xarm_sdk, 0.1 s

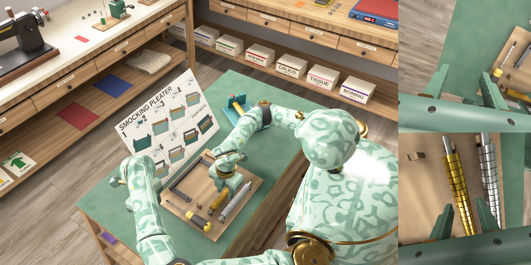R 416 -1 46, 0 0 -100, -99 15 0, 38. L 542 260 184, 0 0 -100, 0 -100 0, 52. Base. Camera 107 659 1097, 37 -60 -71, -87 -49 -4
right.set_servo_cartesian([415.7, -1.3, 46.3, 179.9, -0.1, -98.3])
right.set_gripper_position(294)
left.set_servo_cartesian([542.1, 259.9, 183.7, 179.9, 0.1, 0.1])
left.set_gripper_position(403)
base.move(0.0, 0.0, 0.0)

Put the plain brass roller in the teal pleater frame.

right.set_servo_cartesian([415.8, -2.0, 40.4, 180.0, 0.0, -98.3])
left.set_servo_cartesian([542.1, 259.7, 183.8, 180.0, 0.0, 0.1])
